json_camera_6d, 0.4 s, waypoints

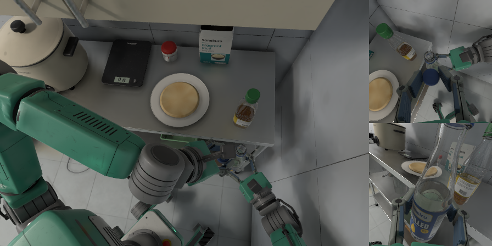R 149 102 664, -46 -73 50, 87 -47 10, 52. L 94 77 516, 64 -1 77, 43 84 -34, 32. Camera 736, -9 -34 -93
{"right": {"position": [0.149, 0.102, 0.664], "rotation": [-0.164, -0.488, -0.857, 0.875, -0.474, 0.103], "gripper": 0.052}, "left": {"position": [0.094, 0.077, 0.516], "rotation": [0.638, -0.548, -0.541, 0.427, 0.836, -0.344], "gripper": 0.032}}

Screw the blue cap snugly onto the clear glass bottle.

{"right": {"position": [0.148, 0.102, 0.664], "rotation": [-0.164, -0.488, -0.857, 0.875, -0.474, 0.102], "gripper": 0.036}, "left": {"position": [0.117, 0.067, 0.518], "rotation": [0.638, -0.548, -0.541, 0.427, 0.836, -0.344], "gripper": 0.022}}
